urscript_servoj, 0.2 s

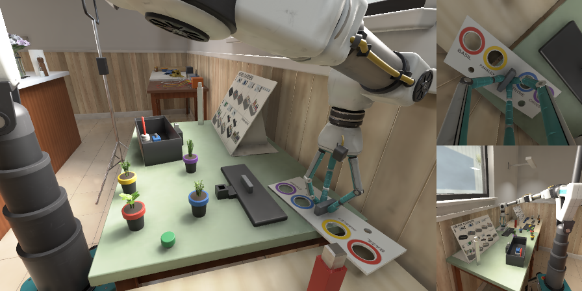R joints 68 56 -85 50 -91 72 87, 588 -515 24, 0 0 -100, 5 100 0, 6, tips 0 -19 199, 4 3 199, -3 2 199. Torso joints 428. Base. Camera 140 -704 362, 53 74 -41, 82 -58 1
servoj([1.1947, 0.9818, -1.4773, 0.8760, -1.5968, 1.2605, 1.5132])
rq_move(247)
set_thumb([0.000, -0.019, 0.199])
set_index([0.004, 0.003, 0.199])
set_middle([-0.003, 0.002, 0.199])
set_torso([0.428])
set_base([0.000, 0.000, 0.0000])

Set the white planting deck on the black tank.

servoj([1.2051, 0.9904, -1.4767, 0.8919, -1.5997, 1.2712, 1.5206])
rq_move(157)
set_thumb([0.000, 0.021, 0.181])
set_index([-0.041, -0.024, 0.166])
set_middle([0.045, -0.026, 0.165])
